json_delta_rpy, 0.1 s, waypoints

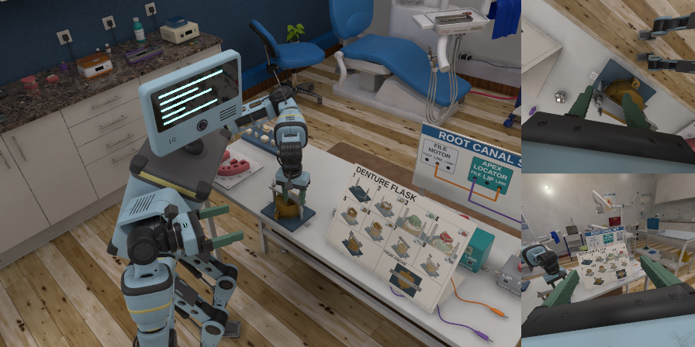R 326 -369 1274, 87 48 -7, 48 -86 13, 110. L 428 61 971, 1 0 -100, -96 28 -1, 52. Base. Camera 568 -1071 1969, -17 78 -61, 98 15 -9

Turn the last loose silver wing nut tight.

{"right": {"position": {"x": -0.4, "y": 0.2, "z": -0.3}, "rotation": {"roll": -0.1, "pitch": 0.0, "yaw": -0.1}}, "left": {"position": {"x": -19.8, "y": -2.9, "z": 0.0}, "rotation": {"roll": 0.0, "pitch": 0.0, "yaw": 6.0}}, "base": {"forward": -0.3, "left": 0.2, "turn_left": 0.0}}
